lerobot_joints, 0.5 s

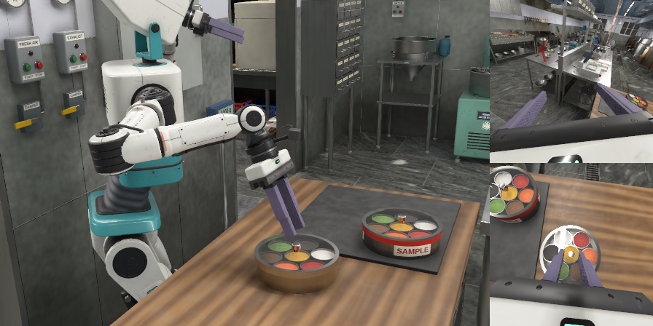R joints 98 119 -89 121 -107 82 47, 289 -608 112, 29 -29 -91, -71 -70 0, 36. L joints 81 66 -15 134 -94 91 58, 415 231 453, 87 -34 -35, -26 -93 27, 128. Torso joints 348. Base. Camera -122 -1672 637, 26 91 -31, 96 -28 -3
{"right_j1.pos": 97.7, "right_j2.pos": 118.9, "right_j3.pos": -89.2, "right_j4.pos": 120.5, "right_j5.pos": -106.9, "right_j6.pos": 81.9, "right_j7.pos": 47.2, "right_grip.pos": 28, "left_j1.pos": 81.4, "left_j2.pos": 65.7, "left_j3.pos": -14.8, "left_j4.pos": 134.2, "left_j5.pos": -94.2, "left_j6.pos": 90.9, "left_j7.pos": 58.4, "left_grip.pos": 100, "t1.pos": 347.9, "forward.pos": 0.0, "left.pos": 0.0, "turn_left.pos": 0.0}

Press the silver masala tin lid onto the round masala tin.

{"right_j1.pos": 100.8, "right_j2.pos": 119.3, "right_j3.pos": -73.0, "right_j4.pos": 128.4, "right_j5.pos": -97.3, "right_j6.pos": 99.7, "right_j7.pos": 51.0, "right_grip.pos": 59, "left_j1.pos": 82.3, "left_j2.pos": 65.2, "left_j3.pos": -15.3, "left_j4.pos": 133.8, "left_j5.pos": -94.2, "left_j6.pos": 91.4, "left_j7.pos": 58.3, "left_grip.pos": 100, "t1.pos": 345.3, "forward.pos": 0.0, "left.pos": 0.0, "turn_left.pos": 0.0}
